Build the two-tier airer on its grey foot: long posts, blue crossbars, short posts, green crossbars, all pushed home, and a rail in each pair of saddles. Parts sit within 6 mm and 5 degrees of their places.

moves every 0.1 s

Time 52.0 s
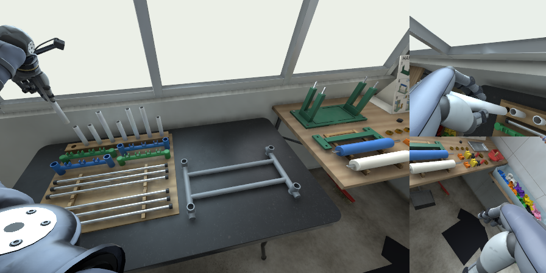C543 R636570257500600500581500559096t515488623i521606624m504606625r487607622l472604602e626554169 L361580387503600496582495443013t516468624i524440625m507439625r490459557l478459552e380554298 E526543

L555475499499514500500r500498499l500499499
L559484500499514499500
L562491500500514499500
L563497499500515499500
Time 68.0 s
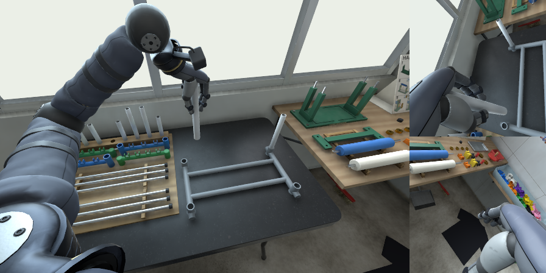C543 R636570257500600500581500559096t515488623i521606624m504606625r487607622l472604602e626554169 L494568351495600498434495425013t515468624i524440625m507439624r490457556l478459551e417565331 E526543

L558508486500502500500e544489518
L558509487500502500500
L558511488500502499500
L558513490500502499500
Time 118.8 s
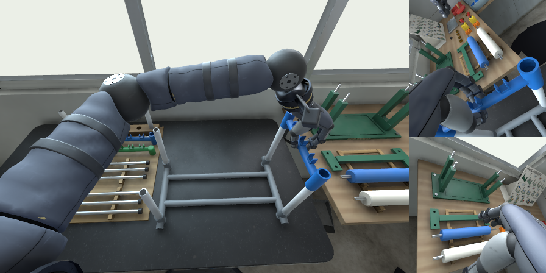C548 R618568302500600500556500583096t515488623i521606624m504606625r487607622l472604602e639552216 L564589320502600498400502498014t514468624i524439625m506438625r490457556l478458551e460554321 E506549

L500499500e500496501
L500496500e500490500
L500493500e498487500
Re500501501 L500492500e499487499
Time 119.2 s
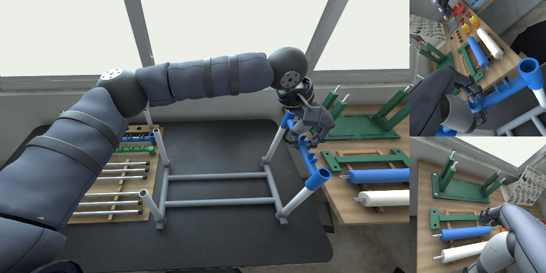C548 R618569302500600500556501583096t515488623i521606624m504606625r487607622l472604602e639552216 L564588320501600498400501498014t514468624i524439625m506438625r490457556l478458551e460552321 E506549

L499495499
hold
hold
L500499500t502488497
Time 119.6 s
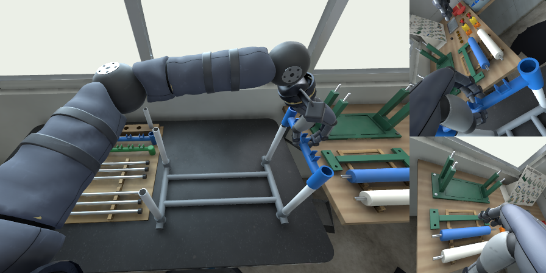C548 R618568302500600500556500583096t515488623i521606624m504606625r487607622l472604602e639552216 L563586320501600498400501498014t514468624i524439625m506438625r490457556l478458551e460549321 E506549

hold
hold
hold
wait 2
L501501500500498500500
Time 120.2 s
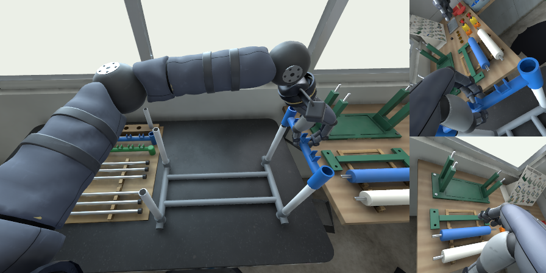C548 R618568302500600500556500583096t515488623i521606624m504606625r487607622l472604602e639552216 L564586320501600498400501498014t515468624i524439625m506438625r490457556l478458551e460549321 E506549

L501503500
L500504499500499500500
L500503499500499500500
L500503500
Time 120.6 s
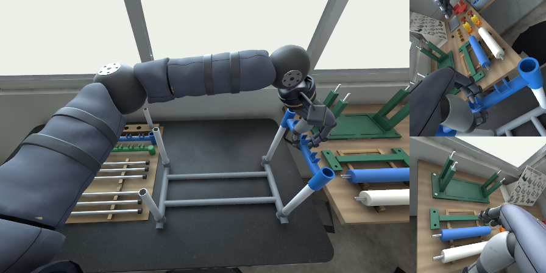C548 R618568302500600500556500583096t515488623i521606624m504606625r487607622l472604602e639552216 L564587320501600498400501496014t515468624i524439625m506438625r490457556l478458551e460549321 E506549

L499503500
L499503500
L500503500
L500503500
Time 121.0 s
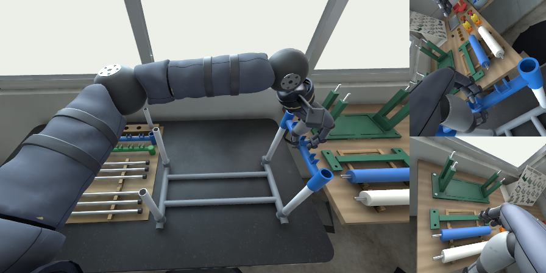C548 R618568302500600500556500583096t515488623i521606624m504606625r487607622l472604602e639552216 L564588320501600498400501495014t515468624i524439625m506438625r490457556l478458551e460550321 E506549

L500503500
hold
hold
hold
L500501500
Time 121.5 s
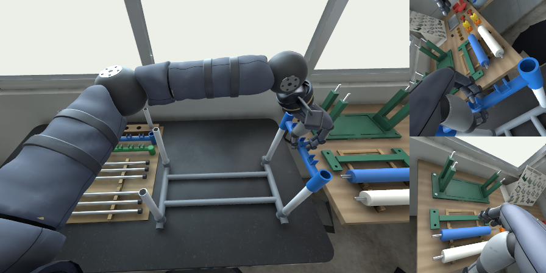C548 R618568302500600500556500583096t515488623i521606624m504606625r487607622l472604602e639552216 L564589320501600498400501496014t515468624i524439625m506438625r490457556l478458551e460550321 E506549

L500502500
L500504499
L500505499
L499506500
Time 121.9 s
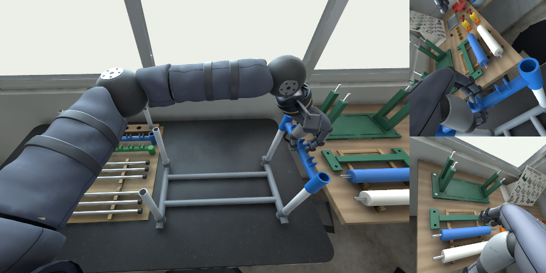C548 R618568302500600500556500583096t515488623i521606624m504606625r487607622l472604602e639552216 L564591320501600498400501496014t515468624i524439625m506438625r490457556l478458551e460551321 E506549

L499506500
L500505500
L500503500
L500502500
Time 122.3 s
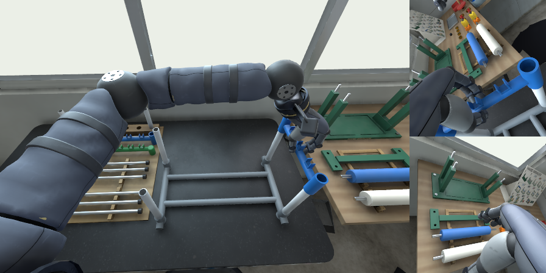C548 R618568302500600500556500583096t515488623i521606624m504606625r487607622l472604602e639552216 L564593320501600498400501496014t515468624i524439625m506438625r490457556l478458551e460552321 E506549

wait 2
L500500500t501494498i500503499m500503499
L500499500t500501500i500501500m500501500
L500498500t500502500i500498500m500498500
L500496500t500502500i500497500m500497500
L500493500t500503500i500496500m500496500
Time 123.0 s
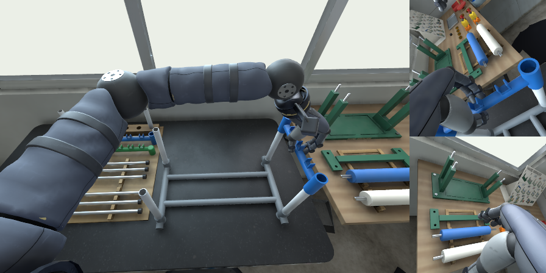C548 R618568302500600500556500583096t515488623i521606624m504606625r487607622l472604602e639552216 L564592320501600498400501495019t515470624i524437625m506437625r490457556l478458551e460552321 E506549

L499489500
L499483500t500503500i500498500m500498500r500502502l500501501
L499477500500499500500i500498500r500502506l500502505
L494469503500496500500m500499500r500501505l500502504e495477499
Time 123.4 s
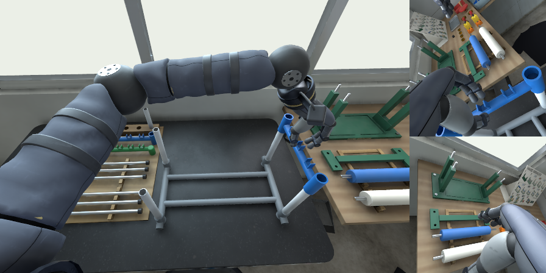C548 R618568302500600500556500583096t515488623i521606624m504606625r487607622l472604602e639552216 L564585320501600498400501495025t515473624i524434625m506434625r490459558l478459552e460549321 E506549

L486463509500491500500r500501503l501501506e488475500
Re501500501 L470470519500487500500r500500505e473480501
L455484528500485501500l501501504
L447497533500484500500r500500504l500500502
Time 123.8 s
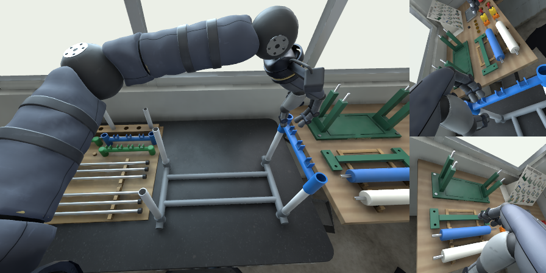C548 R618568302500600500556501583096t515488623i521606624m504606625r487607622l472604602e639552216 L551573328501600499403501477026t515474624i524433625m506433625r490460564l479461558e448540322 E506549

L446506534500484500500
L447513533500484501500
L449515532500484501500e456507494
L448517531500484501500e456507491
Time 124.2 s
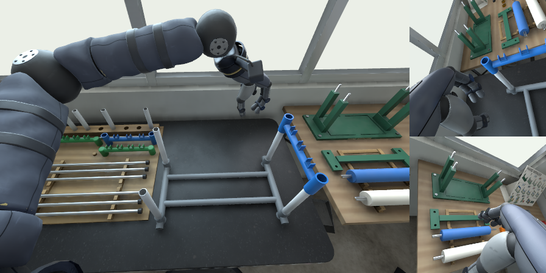C548 R618568302500600500556500583096t515488623i521606624m504606625r487607622l472604602e639552216 L528578342501600499411501454026t515474624i524433625m506433625r490460566l479461559e427543320 E506549

L447518530500485500500e456508488
L445518528500485500500
L444518526500484501500
L444518523500484501500
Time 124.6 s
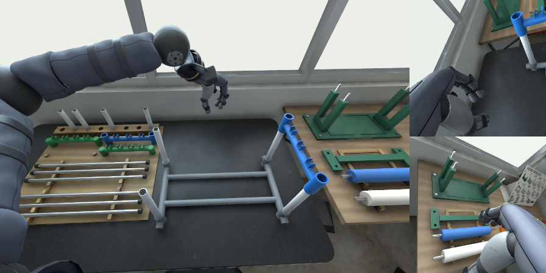C548 R618568302500600500556500583096t515488623i521606624m504606625r487607622l472604602e639552216 L504586354501600499425501434026t515474624i524433625m506433625r490460566l479461559e409547314 E506549

L444517521500484501500
L443518518500484501500e465506478
L441518516500484501500e466506476
L441517514500484500500e469506475
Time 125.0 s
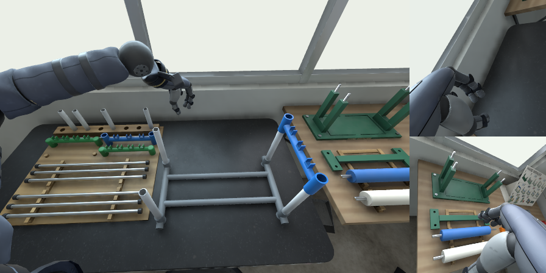C548 R618568302500600500556500583096t515488623i521606624m504606625r487607622l472604602e639552216 L479594362501600500443500418026t515474624i524433625m506433625r490460566l479461559e394551304 E506549

L440518512500484500500e471506474
L440517510501484501500
L440518508500484501500
L441521507500484500500
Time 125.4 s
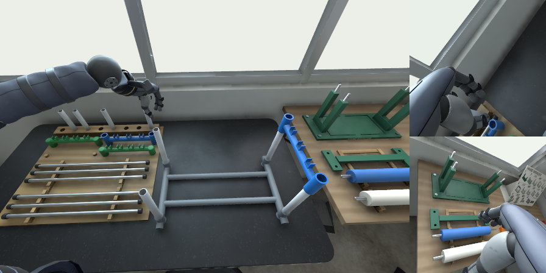C548 R618568302500600500556500583096t515488623i521606624m504606625r487607622l472604602e639552216 L452602367501600500465500406026t515474624i524433625m506433625r490460566l479461559e381554292 E506549

L442523507500484500500
L445527507500484501500
L450531506500485501500e490505484
L460534505500486501500e494503490
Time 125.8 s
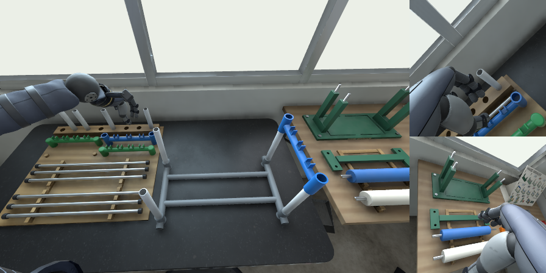C548 R618568302500600500556500583096t515488623i521606624m504606625r487607622l472604602e639552216 L431612369500600500485500401026t515474624i524433625m506433625r490460566l479461559e375557282 E506549

L470534504500488501500e497507494
L482533502500490500500e500509499
L491530501500493500500
L497523500500496501500
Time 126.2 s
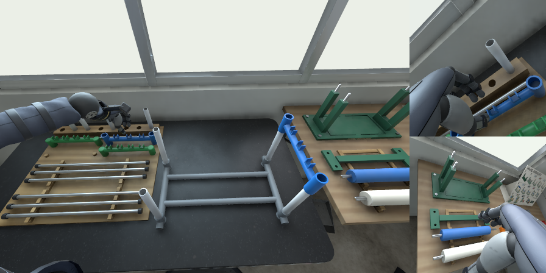C548 R618568302500600500556500583096t515488623i521606624m504606625r487607622l472604602e639552216 L419626371500600499502499400026t515474624i524433625m506433625r490460566l479461559e375560282 E506549

L500516500
L500508500501500500500
hold
hold
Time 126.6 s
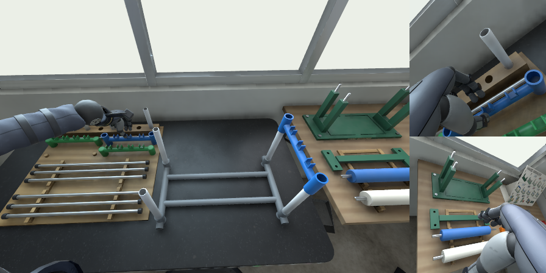C548 R618568302500600500556500583096t515488623i521606624m504606625r487607622l472604602e639552216 L419632371500600500504500400026t515474624i524433625m506433625r490460566l479461559e375562282 E506549

hold
L501507501
L501515501
L500518500
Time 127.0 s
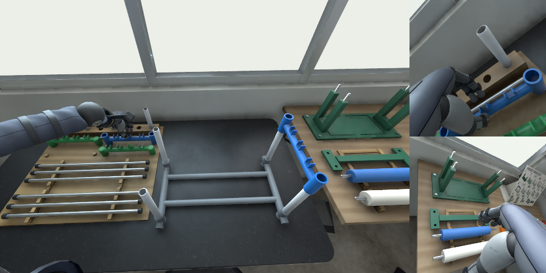C548 R618568302500600500556500583096t515488623i521606624m504606625r487607622l472604602e639552216 L419635371500600500504500400026t515474624i524433625m506433625r490460566l479461559e376563283 E506549

L500516500
L500513500
L500511499
L500507500
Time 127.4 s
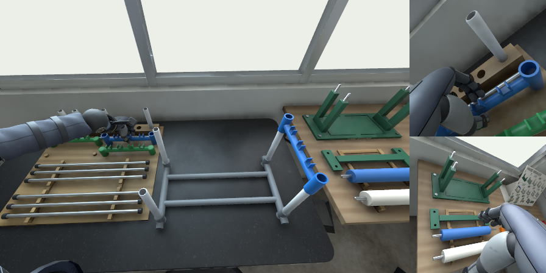C548 R618568302500600500556500583096t515488623i521606624m504606625r487607622l472604602e639552216 L419642371500600500504500400026t515474624i524433625m506433625r490460566l479461559e376566284 E506549

L500504500
L500502500
hold
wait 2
Lt500495500i500505500m500505500
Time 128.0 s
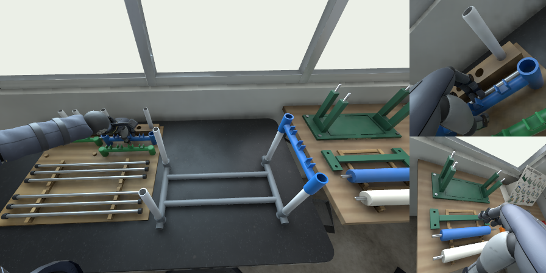C548 R618568302500600500556500583096t515488623i521606624m504606625r487607622l472604602e639552216 L419643371500600500504500400026t515474624i524433625m506433625r490460566l479461559e377566284 E506549

hold
Lt500495500i500505500m500505500
Lt500496500i500505500m500505500
Lt501500500i500505500m500501500
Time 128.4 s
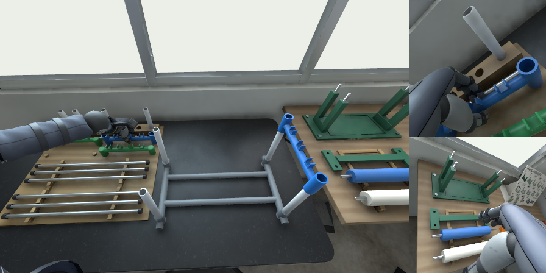C548 R618568302500600500556500583096t515488623i521606624m504606625r487607622l472604602e639552216 L419643371500600500504500400017t515470625i524438626m506438626r490460566l479461559e377566284 E506549

Lt501498499i500501499m500501499
Lt501491497i499502498m500503498r500500499l500500499
Lt501485496i499504498m500506498r500500497l500500497
L500498500t501485496i499506499m499506498l501500497
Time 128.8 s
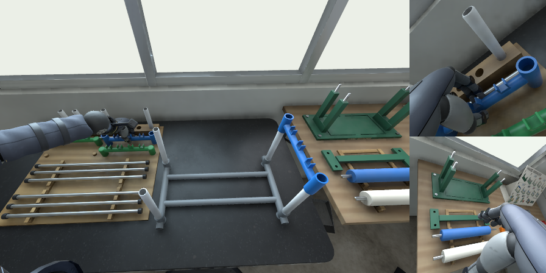C548 R618568302500600500556500583096t515488623i521606624m504606625r487607622l472604602e639552216 L419643371500600500504500400015t515468624i524438625m507439625r490460565l478461558e377566284 E506549

L500494500i499507498m499507497r500500497
L500489500r500500497l501499498
L500483500l500500498
L500474499500503500500r500500497l500500498
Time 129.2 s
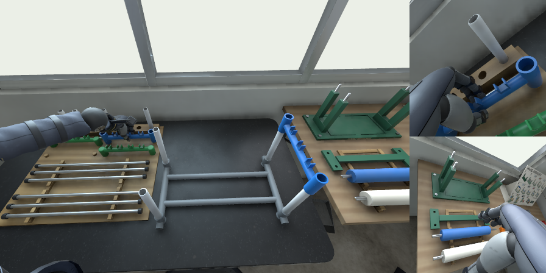C548 R618568302500600500556500583096t515488623i521606624m504606625r487607622l472604602e639552216 L419638371500600500504500400014t515468624i524439625m506439625r490460561l479460555e376565283 E506549

L501464499500509500500r500500497l500500498
L502456497500515500500
L504448495500519500500r499499498l500499498e492481489
L506443492499521500500e493480490
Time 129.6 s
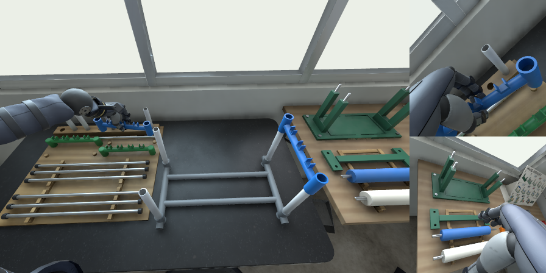C548 R618568302500600500556500583096t515488623i521606624m504606625r487607622l472604602e639552216 L420623370500600500488500401014t515468624i524439625m506439625r491460558l479460553e373558279 E506549

L509442488499521500500
L513444484500521500500r500499499l500499499
L516446481500521500500
L519448477499522500500
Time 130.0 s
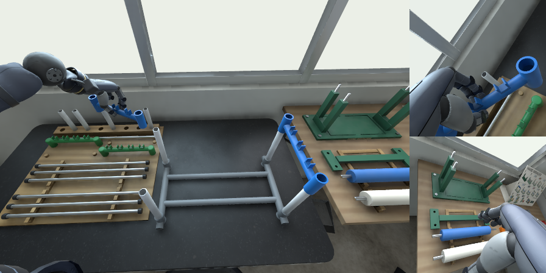C548 R618568302500600500556500583096t515488623i521606624m504606625r487607622l472604602e639552216 L424598364500600501457500410014t515468624i524439625m506439625r490459557l478459552e371552275 E506549

L522451473499522500500t500487496r500499499
L525455469499521500500
L528459466499521500500
L530464464499521500500
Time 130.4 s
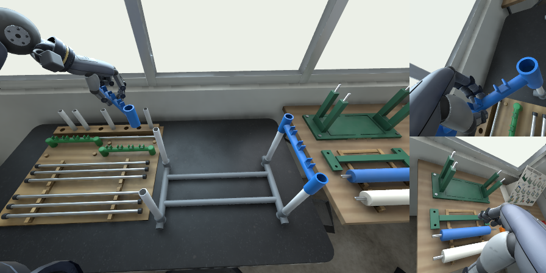C548 R618568302500600500556500583096t515488623i521606624m504606625r487607622l472604602e639552216 L434577352500600500431500428014t514468624i524439625m506439625r490458556l478458551e371549274 E506549

L532469461499521500500e502489503
L534476458499521500500
L537485455499521500500
L537498456499521499500
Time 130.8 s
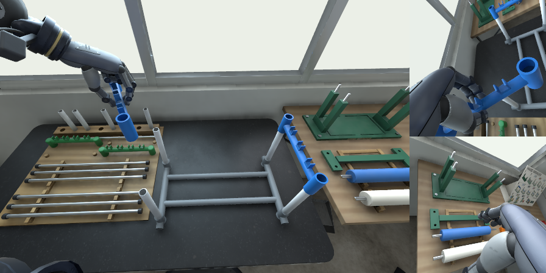C548 R618568302500600500556500583096t515488623i521606624m504606625r487607622l472604602e639552216 L451565332499600500410500457014t514468624i524439625m506439625r490458556l478458551e372545276 E506549

L534511459499521499500
L528523466499519500500
L520531476499516500500
L511534486499513500500
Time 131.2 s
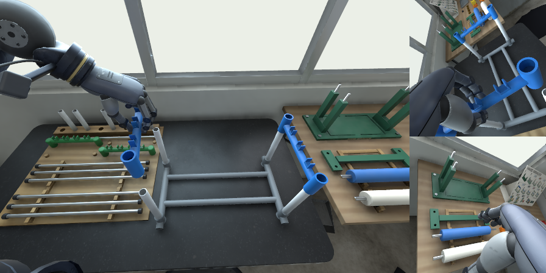C548 R618568302500600500556500583096t515488623i521606624m504606625r487607622l472604602e639552216 L462571318499600500402499482014t514468624i524439625m506439625r490458556l478458551e373547279 E506549

L505531494500511499500
L502525498500507499500
L500519499500503500500
L500511499
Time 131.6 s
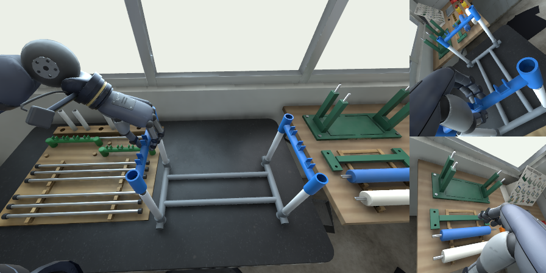C548 R618568302500600500556500583096t515488623i521606624m504606625r487607622l472604602e639552216 L464584315500600500400500496014t514468624i524439625m506439625r490458556l478458551e373551279 E506549

hold
L500501500e499496498
hold
hold
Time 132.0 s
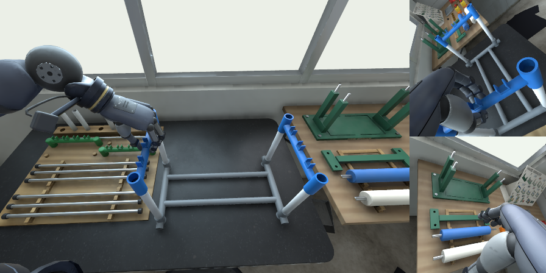C548 R618568302500600500556500583096t515488623i521606624m504606625r487607622l472604602e639552216 L464586315500600500400500496014t514468624i524439625m506439625r490458556l478458551e372550278 E506549

L500499500
L500500500
L499502500
L499504500
L500503500
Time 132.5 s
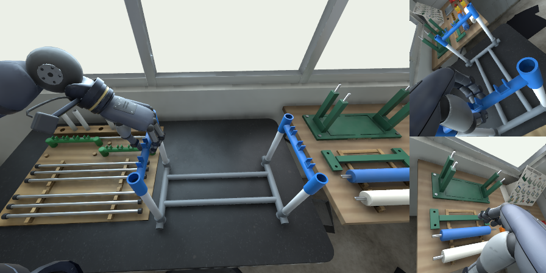C548 R618568302500600500556500583096t515488623i521606624m504606625r487607622l472604602e639552216 L464586315500600500400500496014t514468624i524439625m506439625r490458556l478458551e372551278 E506549

L500502500
L500503500
L500503500
L500503500
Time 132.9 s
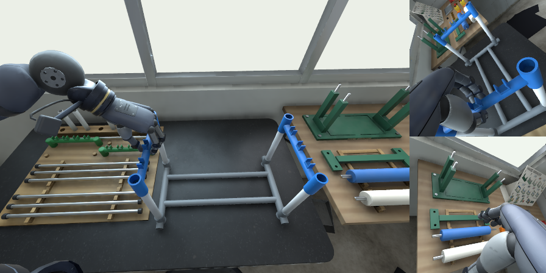C548 R618568302500600500556500583096t515488623i521606624m504606625r487607622l472604602e639552216 L464588315500600500400500496014t514468624i524439625m506439625r490458556l478458551e372551278 E506549

L500503499
L500503499
L500502500
hold
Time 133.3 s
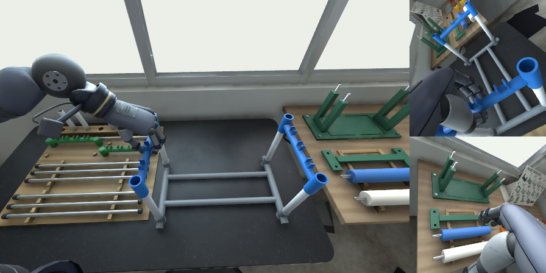C548 R618568302500600500556500583096t515488623i521606624m504606625r487607622l472604602e639552216 L464589315500600500400500496014t514468624i524439625m506439625r490458556l478458551e372552278 E506549

hold
L500501500
L500503500
L500505500
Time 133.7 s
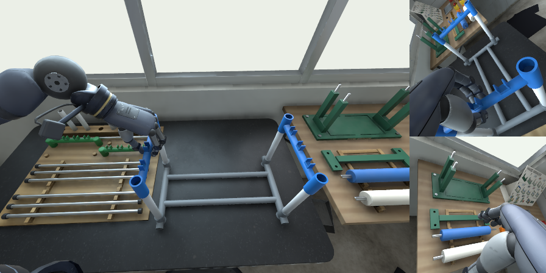C548 R618568302500600500556500583096t515488623i521606624m504606625r487607622l472604602e639552216 L464590315500600500400500496014t514468624i524439625m506439625r490458556l478458551e372552278 E506549

L500505500
L500505500
L500506499
L500505499
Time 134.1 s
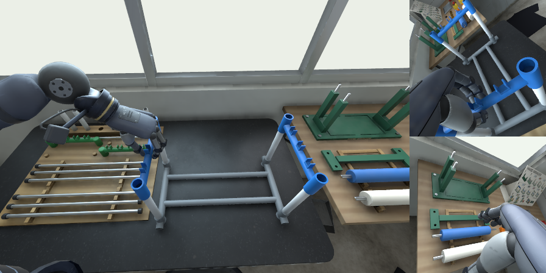C548 R618568302500600500556500583096t515488623i521606624m504606625r487607622l472604602e639552216 L464593315500600500400500496014t514468624i524439625m506439625r490458556l478458551e372553278 E506549

L500503500
hold
hold
L500500500
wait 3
Lt500493498i499503499m500503499
L500499500t500501500i500501500m500501500
L500497500t500501500i500498500m500498500
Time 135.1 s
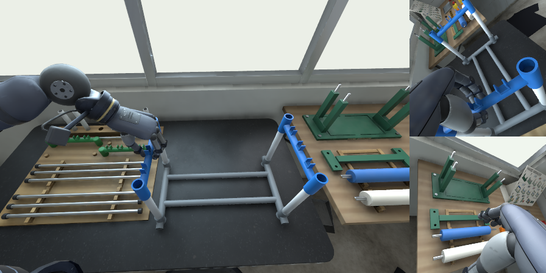C548 R618568302500600500556500583096t515488623i521606624m504606625r487607622l472604602e639552216 L464593315500600500400500496015t514469624i524439625m506438625r490458556l478458551e372553278 E506549

L500495500t500502500i500497500m500497500
L500493500t500503500i500496500m500496500
L500490500t500508500i500492500m500492500r500501502l500501501
L500484500t501509500i500491500m500491500r500503503l500500503
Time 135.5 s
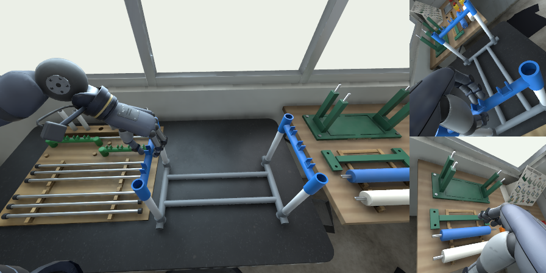C548 R618568302500600500556500583096t515488623i521606624m504606625r487607622l472604602e639552216 L464590315500600500400500496024t514473624i524434625m506434625r490458556l478458551e372552278 E506549

L499478500499499500500r500501506l500501503
L497468503499494500500r500501504l501503504
L492461508500489500500r500500503l501502505
L482460519500485501500r500500502l500500503
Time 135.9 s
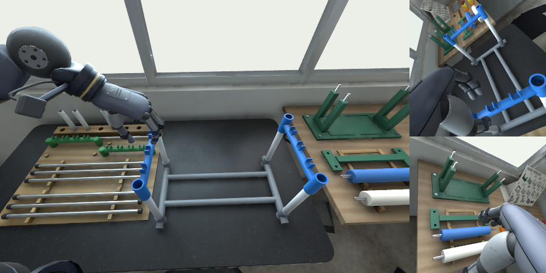C548 R618568302500600500556500583096t515488623i521606624m504606625r487607622l472604602e639552216 L462577317500600500401500487038t515480624i524427625m506427625r490460562l479461556e372549278 E506549

L471464531500481501500r500500502l500499503
L464472539500480501500r500500502l500500502e497491493
L460481543500480501500r500500502
L459488545500479501500r500500502
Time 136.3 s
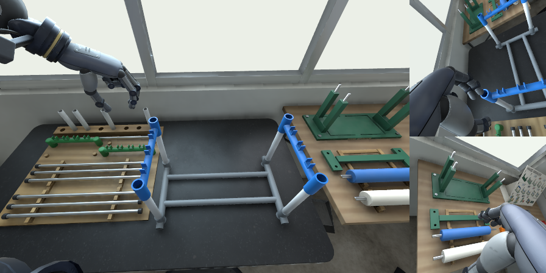C548 R618568302500600500556500583096t515488623i521606624m504606625r487607622l472604602e639552216 L448564333499600499409499459038t515480624i524427625m506427625r490460564l478461559e372545276 E506549

L458493545501479501500
L456497544501480501500
L454501542500480501500
L452505539500479501500
